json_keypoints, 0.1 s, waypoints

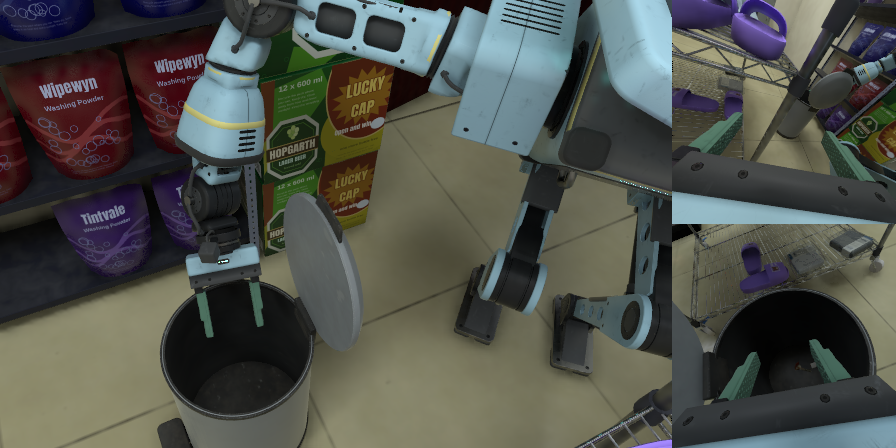R 434 -538 372, 59 42 -69, 58 -82 0, 70. L 413 128 539, 34 -90 -27, -89 -40 22, 110. Camera 830 -288 1216, -60 -15 -78, -33 94 7
{"right": {"points": [363.2, -587.8, 455.2, 408.1, -501.3, 372.0, 459.6, -574.6, 371.9]}, "left": {"points": [372.5, 235.6, 571.5, 355.7, 101.4, 553.3, 471.1, 153.8, 524.4]}}

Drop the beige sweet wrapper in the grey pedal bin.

{"right": {"points": [370.9, -589.4, 509.7, 414.8, -501.9, 427.1, 467.2, -574.6, 426.6]}, "left": {"points": [371.7, 235.4, 571.0, 356.0, 101.1, 552.8, 471.0, 154.4, 524.0]}}
